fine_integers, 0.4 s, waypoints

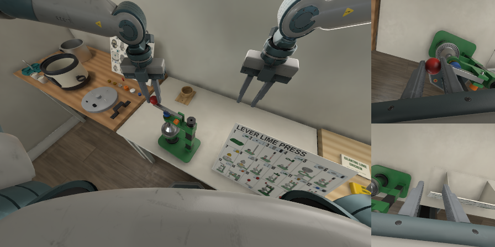R 456 -214 352, 0 0 -100, -37 -93 0, 42. L 480 150 318, -1 0 -100, 0 -100 0, 33. Base. Camera 125 3 702, 53 2 -85, 4 -100 0
45594,-21433,35171,-30859,5836,-23,4221,47980,14957,31849,31373,-78,-132,3300,0,0,0

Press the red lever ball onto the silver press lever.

45596,-21443,35161,-30863,5837,-28,4221,47912,14951,31667,31294,14,-260,44,-2,2,-2
